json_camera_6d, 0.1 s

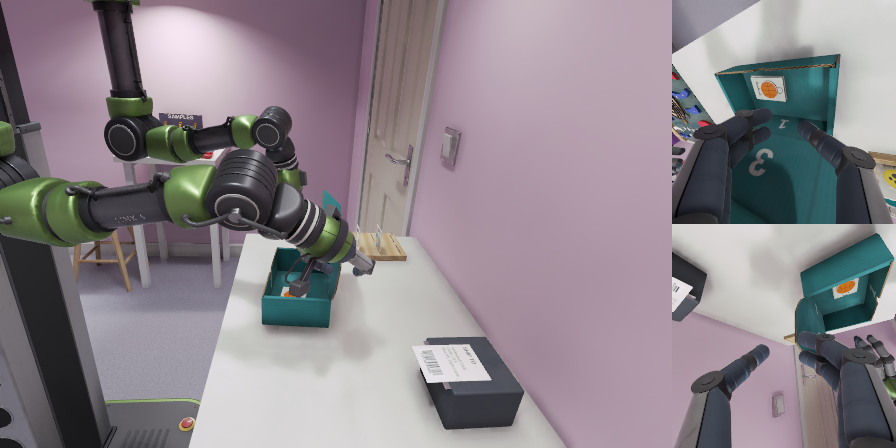R 12 69 598, 25 41 87, -90 -23 37, 32, tips 0 -25 146, 12 24 147, -12 24 147. L -97 15 845, 11 99 -5, 22 3 97, 28, tips 0 23 145, 12 -21 146, -12 -22 146. Base. Camera 1304, 7 -92 -39
{"right": {"position": [0.012, 0.069, 0.598], "rotation": [-0.350, 0.882, -0.316, -0.902, -0.226, 0.368], "gripper": 0.032, "thumb": [0.000, -0.025, 0.146], "index": [0.012, 0.024, 0.147], "middle": [-0.012, 0.024, 0.147]}, "left": {"position": [-0.097, 0.015, 0.845], "rotation": [-0.969, 0.121, 0.217, 0.222, 0.029, 0.975], "gripper": 0.028, "thumb": [0.000, 0.023, 0.145], "index": [0.012, -0.021, 0.146], "middle": [-0.012, -0.022, 0.146]}, "base": [0.000, 0.000, 0.000]}

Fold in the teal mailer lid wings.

{"right": {"position": [0.011, 0.068, 0.598], "rotation": [-0.351, 0.881, -0.317, -0.902, -0.226, 0.369], "gripper": 0.032, "thumb": [0.000, -0.025, 0.146], "index": [0.012, 0.024, 0.147], "middle": [-0.012, 0.024, 0.147]}, "left": {"position": [-0.086, -0.020, 0.885], "rotation": [-0.848, 0.222, 0.481, 0.494, 0.003, 0.869], "gripper": 0.029, "thumb": [0.000, 0.024, 0.145], "index": [0.012, -0.022, 0.146], "middle": [-0.012, -0.022, 0.146]}, "base": [0.000, 0.000, 0.000]}
